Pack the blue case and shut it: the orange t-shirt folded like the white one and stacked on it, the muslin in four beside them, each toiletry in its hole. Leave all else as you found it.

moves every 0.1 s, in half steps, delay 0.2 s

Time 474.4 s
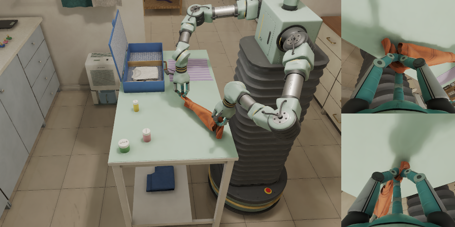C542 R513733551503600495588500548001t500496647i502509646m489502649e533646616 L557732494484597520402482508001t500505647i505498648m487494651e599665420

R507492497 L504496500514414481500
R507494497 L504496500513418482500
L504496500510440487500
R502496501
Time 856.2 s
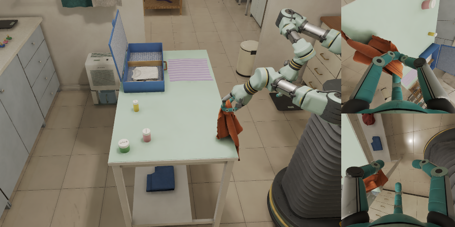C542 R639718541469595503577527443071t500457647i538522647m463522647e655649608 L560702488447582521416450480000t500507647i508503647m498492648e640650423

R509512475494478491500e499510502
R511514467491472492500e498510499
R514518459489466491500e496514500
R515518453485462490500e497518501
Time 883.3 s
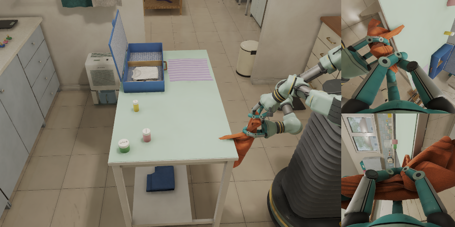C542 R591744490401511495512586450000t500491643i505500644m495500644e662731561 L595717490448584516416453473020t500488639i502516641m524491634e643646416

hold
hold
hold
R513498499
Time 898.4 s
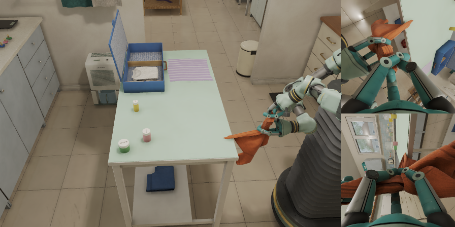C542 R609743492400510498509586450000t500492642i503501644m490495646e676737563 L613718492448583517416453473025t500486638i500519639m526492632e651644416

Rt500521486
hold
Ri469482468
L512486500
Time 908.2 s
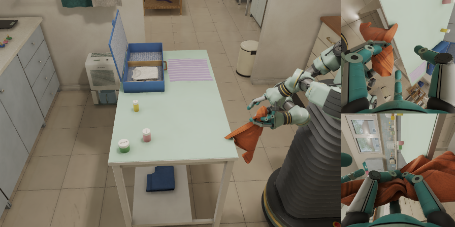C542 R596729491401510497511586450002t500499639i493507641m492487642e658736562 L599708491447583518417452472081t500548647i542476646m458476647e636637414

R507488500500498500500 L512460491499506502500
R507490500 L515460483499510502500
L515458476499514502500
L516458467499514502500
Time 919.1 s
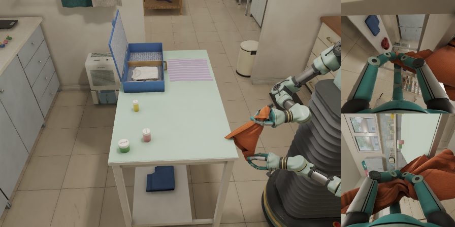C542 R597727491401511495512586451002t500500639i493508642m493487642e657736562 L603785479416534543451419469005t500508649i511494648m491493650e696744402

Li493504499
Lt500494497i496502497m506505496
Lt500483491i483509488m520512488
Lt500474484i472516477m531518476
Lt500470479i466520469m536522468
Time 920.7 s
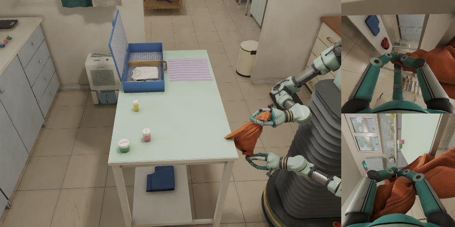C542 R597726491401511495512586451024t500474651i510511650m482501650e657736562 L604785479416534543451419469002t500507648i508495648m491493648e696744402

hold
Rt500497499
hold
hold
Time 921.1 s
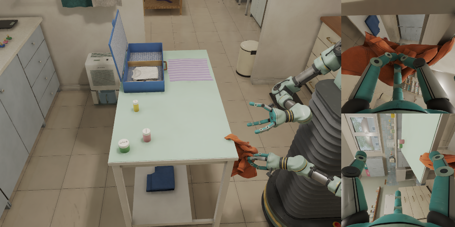C542 R598726491401511495512586451142t500418646i570540647m430540647e657736562 L603785478416534543451419469002t500507648i508495648m491493648e696744402

Rt500501500
hold
hold
hold
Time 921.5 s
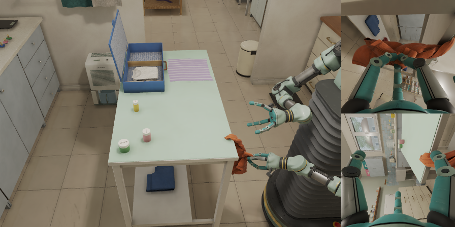C542 R598726491401511495512586451142t500418646i571541646m429541647e657736562 L604785479416534543451419469002t500507648i508495648m491493648e696744402

R503498502
hold
hold
R504496500
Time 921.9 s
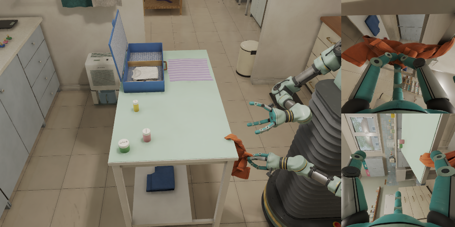C542 R598726491401511495512586451142t500418646i571541646m429541647e657736562 L604785479416534543451419469002t500507648i508495648m491493648e696744402

hold
R504496500
hold
R504498500
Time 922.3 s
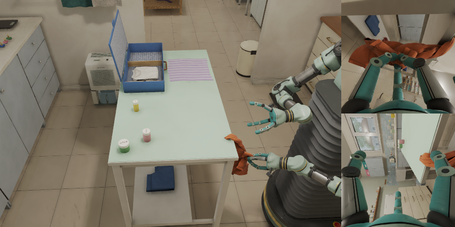C542 R598726491401511495512586451142t500418646i571541646m429541647e657736562 L604785479416534543451419469002t500507648i508495648m491493648e696744402

hold
R504498500
R503498502
hold
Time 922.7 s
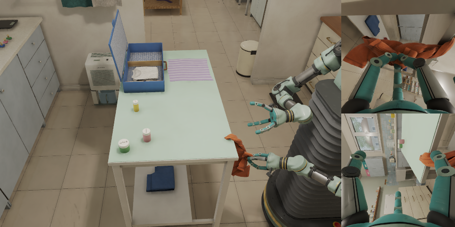C542 R598726491401511495512586451142t500418646i571541646m429541647e658736562 L604785478416534543451419469002t500507648i508495648m491493648e696744402

R503498502
hold
R503496502
R503496502
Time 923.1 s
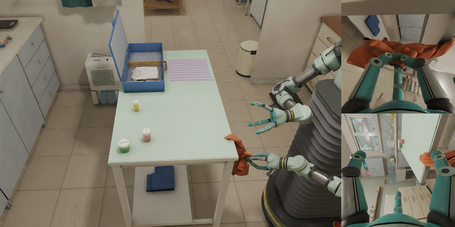C542 R598726491401511495512586451142t500418646i571541646m429541647e658736562 L604785478416534543451419469002t500507648i508495648m491493648e696744402

R505498503500498500500
R507498504500496500500
R508500505500492500500
R510500506501490498500e490486527
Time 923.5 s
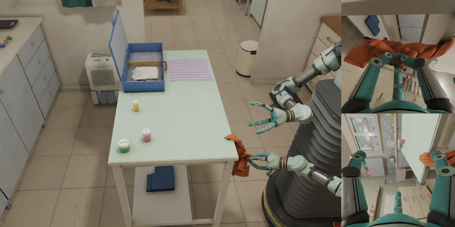C542 R599726491401511495512586451142t500418646i571541646m429541647e658736562 L604785478416534543451419469002t500507648i508495648m491493648e696744402

R513500510501488498500e488484535
R513500513501486498500
R514502516499484497500
R516502519499484497500
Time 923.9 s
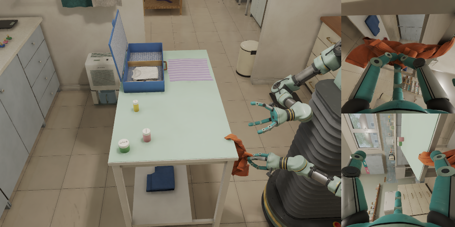C542 R600726492401511490515586452142t500418646i571541646m429541647e657735566 L604785478416534543451419469002t500507648i508495648m491493648e696744402

R517500522499482497500
R518498523501482498500
R517498525501480498500
R518498528502480497500
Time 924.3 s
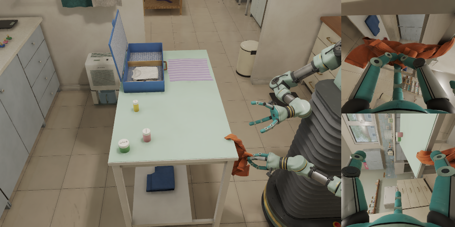C542 R602727494403513481520586453142t500418646i571541646m429541647e656732574 L604785479416534543451419469002t500507648i508495648m491493648e696744402

R519498531500480496500
R519498533500480496500
R518498535499482497500
R516496536501484498500
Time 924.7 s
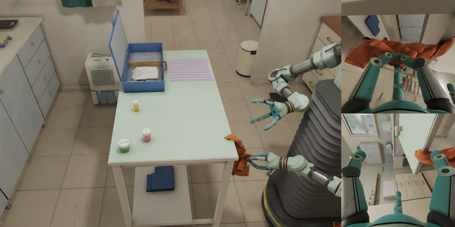C542 R605727498406515470527586456142t500418646i571541646m429541647e656727585 L604785479416534543451419469002t500507648i508495648m491493648e696744402

R517496534501484498500
R516498531501486498500
R514496527501488498500e504458550
R511498524501490498500
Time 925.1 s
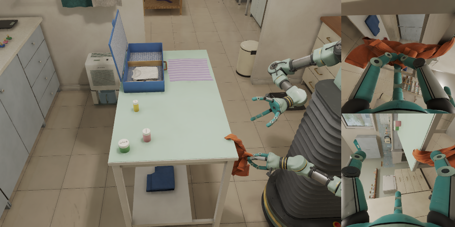C542 R608727503409516462532586459142t500418646i571541646m429541647e657720596 L604785479416534543451419469002t500507648i508495648m491493648e696744402

R508496517501492498500
R505498510
R504498505
hold
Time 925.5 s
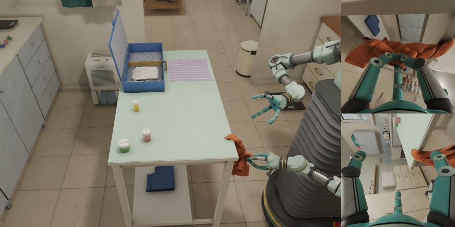C542 R610727507412517456536585462142t500418646i571541646m429541647e658714603 L604785479416534543451419469002t500507648i508495648m491493648e696744402

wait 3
R500498500
hold
hold
R501498498
hold
hold
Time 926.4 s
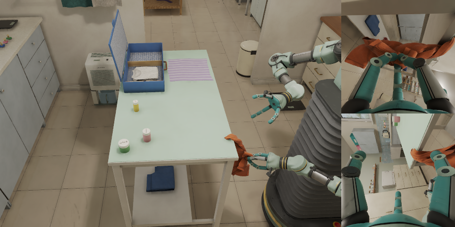C542 R610727508412518455536585462142t500418646i571541646m429541647e658714604 L604785479416534543451419469002t500507648i508495648m491493648e696744402

hold
L506486494498500499500t500468477i464521466m537523465
L507474488t500467475i463522463m539524462
L511462483498502496500m539524461
L510458480498504496500t500466475
L510452480498504496500
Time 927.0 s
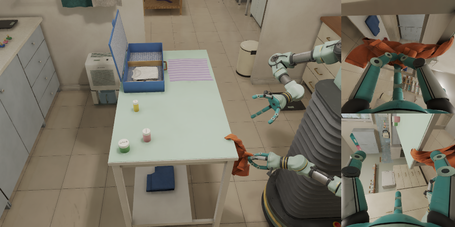C542 R609727508412518455536585462142t500418646i571541646m429541647e658714604 L604784478416535543451419469002t500507648i508495648m491493648e696743401

L510448480498504496500
L508444479498504496500
L508440479496504495500
L507438478496506495500
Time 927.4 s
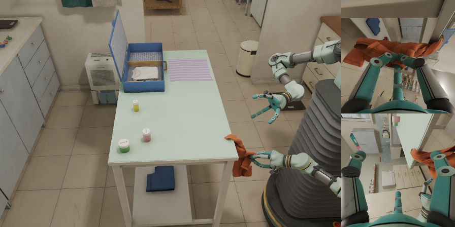C542 R609727508412518455536585463142t500418646i571541646m429541647e658714604 L605777475418537544448419471002t500507648i508495647m491493648e693738393

L507436481497506493500
L506432483497506493500
L504428486497506493500
L503426488497506493500
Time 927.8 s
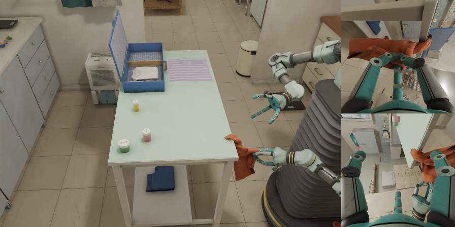C542 R609727508412518455536585463142t500418646i571541646m429541647e658714604 L606767471420540545445421474002t500507648i508495648m491493648e689731386

L501424491495506492500
L500422496495504490500
L497418501491500488500
L491416504491498485500
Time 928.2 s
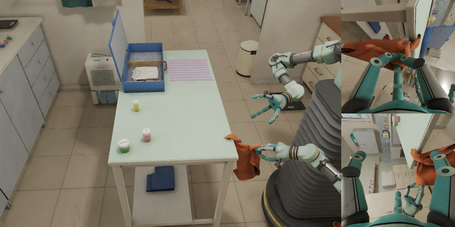C542 R609727508412518455536585463142t500418646i571541646m429541647e658714604 L607756469423544547441422477002t500507648i508495648m491493648e684723380

L487414506490498482500
L480412509488500481500
L476410509488500481500
L472410511488498481500
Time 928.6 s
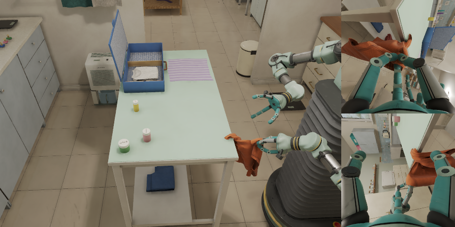C542 R609727508412518455536585463142t500418646i571541646m429541647e658714604 L605743469427552544435426480002t500506648i508495648m491493648e674714378

L468414513488498481500
L467418515488498481500
L464424516488498481500
L464432516490496482500t500467475
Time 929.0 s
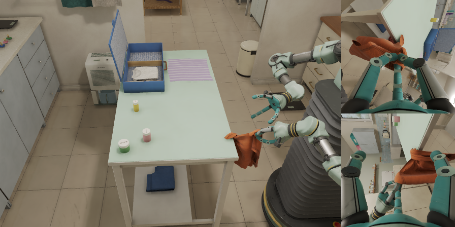C542 R609727508412518455536585463142t500418646i571541646m429541647e658714604 L601730471433562540428432484002t500506648i508495648m491493648e661702381

L463438517491494485500
L464444520492490486500i462522463
L464448524494488487500
L462454531494486487500
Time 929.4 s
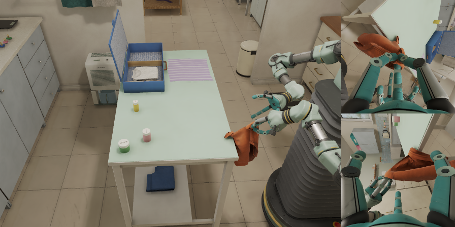C542 R609727508412518455536585463142t500418646i571541646m429541647e658714604 L595719473439571535422439487002t500506648i508495648m491493648e650690386

L462458535494486487500
L461462537493486489500
L461464539495486490500
L461468539496486491500
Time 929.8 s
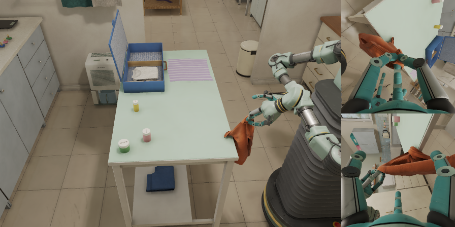C542 R609727508412518455536585462142t500418646i571541646m429541647e658714604 L588712478442577528418445483002t500506648i508495648m492493648e641680395

L462472538496488491500
L463476536495488492500
L466476535497490493500
L469480535497490493500
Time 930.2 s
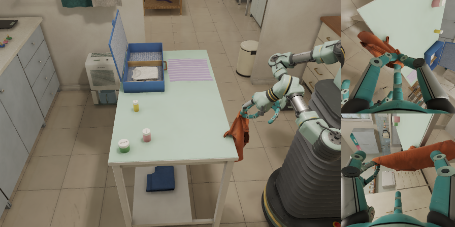C542 R609727508412518455536585462142t500418646i571541646m429541647e658714604 L581707484445581522417449478002t500506648i508495648m492493648e635673406

L472482530499492494500
L481488519498494496500
hold
hold
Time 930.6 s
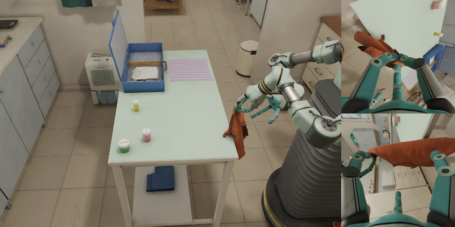C542 R609727508412518455536585462142t500418646i571541646m429541647e658714604 L576705490448583517416452474002t500506648i508495648m492493648e631668415

hold
hold
hold
hold
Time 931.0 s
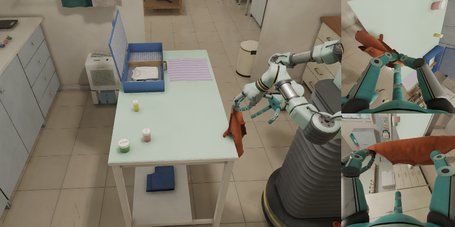C542 R609727508412518455536585462142t500418646i571541646m429541647e658714604 L574704491448584516416453474002t500506648i508495648m492493648e630667417

L504496498
hold
hold
hold
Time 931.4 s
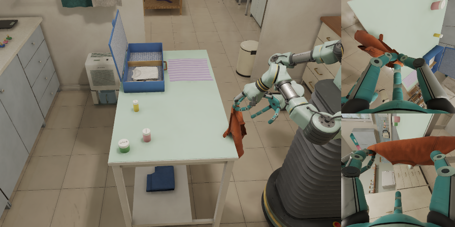C542 R609727508412518455536585462142t500418646i571541646m429541647e658714604 L574704491448584516416453474002t500506648i508495648m492493648e630668417

hold
hold
hold
hold
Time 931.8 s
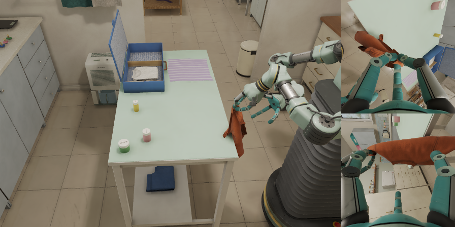C542 R609727508412518455536585462142t500418646i571541646m429541647e658714604 L574704491448584516416453474002t500506648i508495648m492493648e630668417

hold
hold
L501484498
L500474500
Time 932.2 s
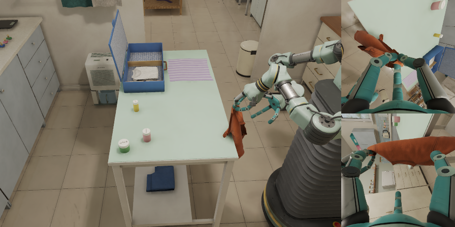C542 R609727508412518455536585462142t500418646i571541646m429541647e658714604 L574704491448584516416453474002t500506648i508495648m492493648e630668417

L502474501
L503482499
hold
hold
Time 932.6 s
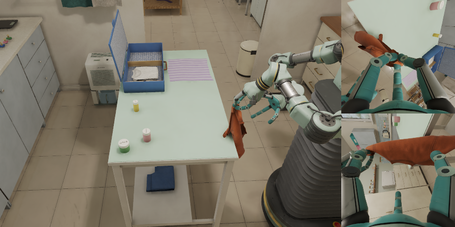C542 R609727508412518455536585462142t500418646i571541646m429541647e658714604 L574702491448584516416453474002t500506648i508495648m492493648e630666417

hold
hold
hold
hold
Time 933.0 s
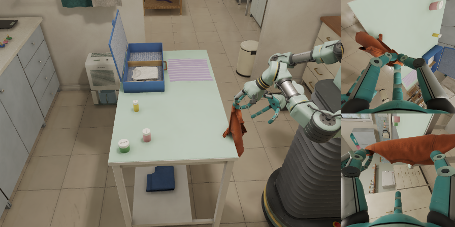C542 R609727508412518455536585462142t500418646i571541646m429541647e658714604 L574701491448584516416453474002t500506648i508495648m492493648e630665418

hold
L503482499
L502472501
L502472501
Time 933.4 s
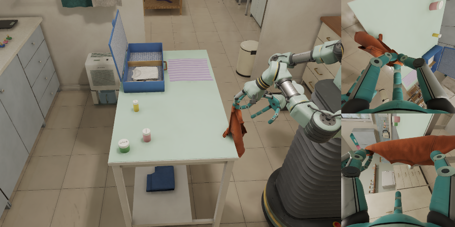C542 R609727508412518455536585462142t500418646i571541646m429541647e658714604 L574701491448584516416453474002t500506648i508495648m492493648e630665417

hold
hold
hold
hold
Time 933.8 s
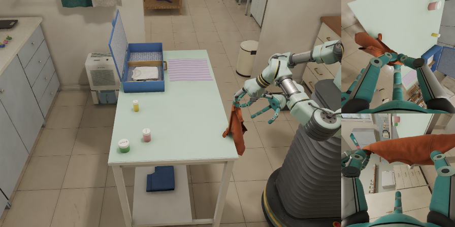C542 R609727508412518455536585462142t500418646i571541646m429541647e658714604 L574699491448584515416453474002t500506648i508495648m492493648e630663418

hold
hold
hold
L503482499
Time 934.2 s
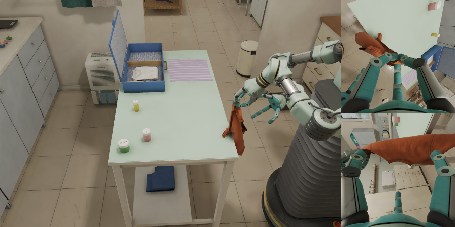C542 R609727508412518455536585462142t500418646i571541646m429541647e658714604 L574698491448584515416453474002t500506648i508495648m492493648e630663418

L502472501
L502472501
L504480500502500501500
hold
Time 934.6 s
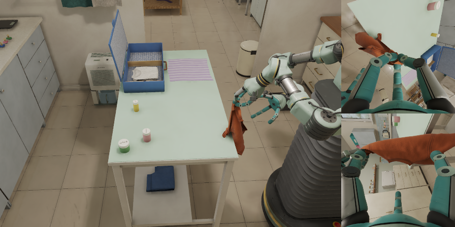C542 R609727508412518455536585462142t500418646i571541646m429541647e658714604 L573697491448584515416453474002t500506648i508495648m492493648e630662418

hold
hold
hold
hold
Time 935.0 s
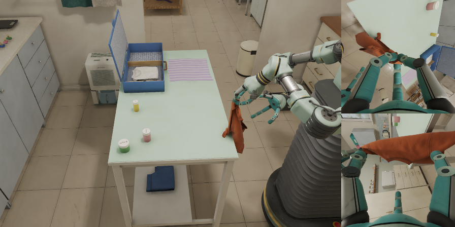C542 R609727508412518455536585462142t500418646i571541646m429541647e658714604 L573696491448584516416453474002t500506648i508495648m492493648e630661418

hold
hold
L503480499
L503470499
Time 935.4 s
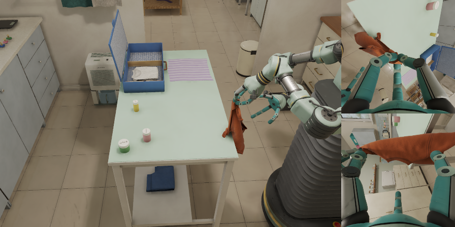C542 R609727508412518455536585462142t500418646i571541646m429541647e658714604 L573695491448584516416453474002t500506648i508495648m492493648e630661418

L502470501
L504474500
hold
hold
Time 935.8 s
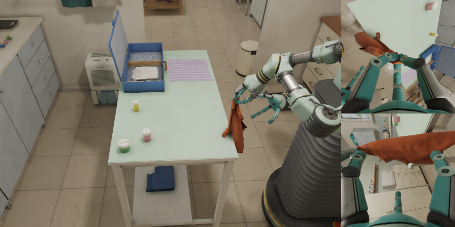C542 R609727508412518455536585462142t500418646i571541646m429541647e658714604 L573693491448584516416453474002t500506648i508495648m492492648e630660419

hold
hold
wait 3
L504478498
L503468499
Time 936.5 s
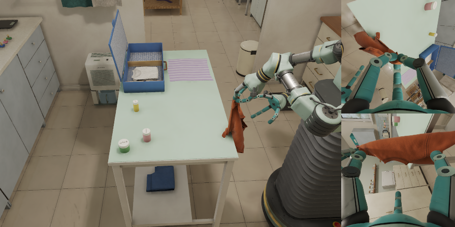C542 R609727508412518455536585462142t500418646i571541646m429541647e658714604 L573692492448584516416453474002t500506648i508495648m492492648e630659419

L503468499
L506474499
hold
hold
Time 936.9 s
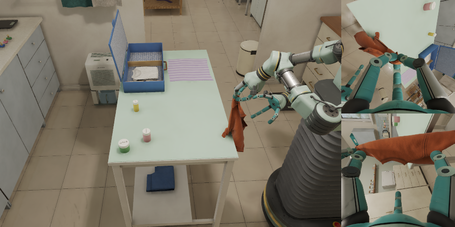C542 R609727508412518455536585462142t500418646i571541646m429541647e658714604 L573690492448584516416453474002t500506648i508494648m492492648e630657419

hold
L506484499
hold
hold
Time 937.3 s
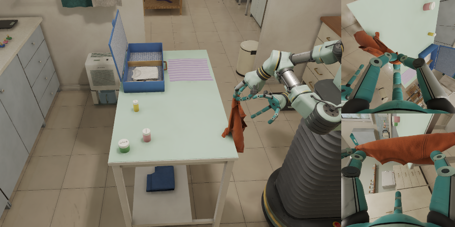C542 R609727508412518455536585462142t500418646i571541646m429541647e658714604 L573690492448584516416453474002t500506647i508494648m492492648e630657419

hold
hold
L508488498
L508484498
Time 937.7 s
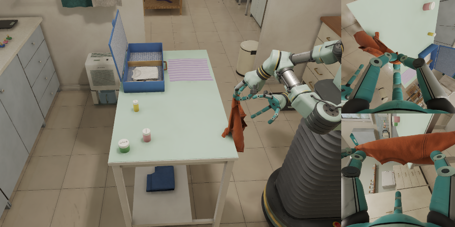C542 R609727508412518455536585462142t500418646i571541646m429541647e658714604 L573689492448584516416453474002t500506647i508494648m492491648e630657420

L506472499
L504464500
hold
L506472499
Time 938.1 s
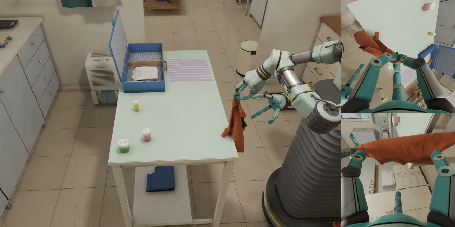C542 R609727508412518455536585462142t500418646i571541646m429541647e658714604 L573688492448584516416453474002t500506647i508494648m492491649e630656420

hold
Lm538528460
hold
hold
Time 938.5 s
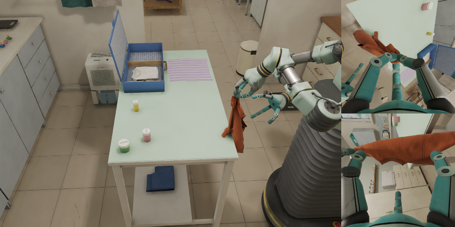C542 R609727508412518455536585462142t500418646i571541646m429541647e658714604 L573686492448584516416453474002t500505647i508495647m493490649e630654420

hold
hold
L507476500
L507466500
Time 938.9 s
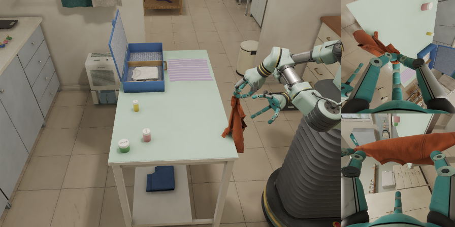C542 R609727508412518455536585462142t500418646i571541646m429541647e658714604 L572686492448584516416453474002t500505647i508495648m493490649e630654420

L506464499
hold
hold
L508486498t500473479i463515466m530531464
